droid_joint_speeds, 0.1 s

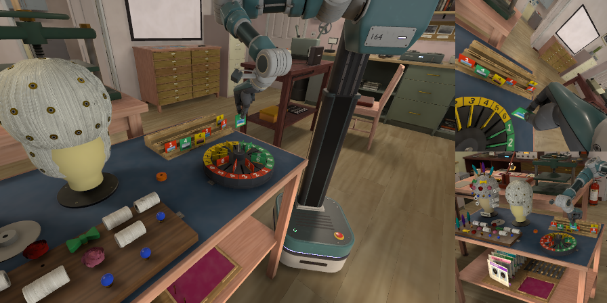R joints 33 88 -64 121 -107 109 -2, 228 -431 155, -13 -2 -99, -78 -61 11, 0, tips 15 39 124, 17 52 126, 7 44 65, -10 41 58, -21 41 52. Torso joints 741. Base. Camera 943 -396 414, -86 -9 -50, -13 99 4

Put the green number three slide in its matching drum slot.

[1.00, -0.56, -0.84, -0.28, 0.22, 0.22, 0.26, 1.00, 0.000, 0.000, 0.000, 0.000, 0.000, 0.000, 0.000, 0.000, 0.000, 0.000, 0.000, 0.000, 0.000, 0.000, 0.000, -0.003, 0.000, 0.000, 0.00]
